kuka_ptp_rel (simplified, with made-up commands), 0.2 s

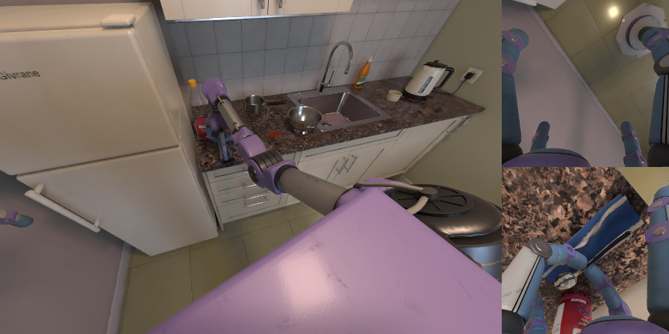R joints 54 -1 54 53 -140 -18, 749 -254 46, 0 -1 -100, 31 95 -1, 1, tips 0 -10 162, 123 0 175, 0 11 162, -130 0 171. L joints -1 137 118 -70 81 -93, 444 406 289, 0 0 -100, 0 -100 0, 195, tips 0 110 179, 110 0 179, 0 -110 179, -110 0 179. Camera 88 -39 617, 57 -33 -75, -50 -87 0

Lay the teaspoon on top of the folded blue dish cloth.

R: PTP_REL {A1 -0.62, A2 0.22, A3 -0.58, A4 -0.54, A5 1.93, A6 -0.86}
R: GRIP(0.0)
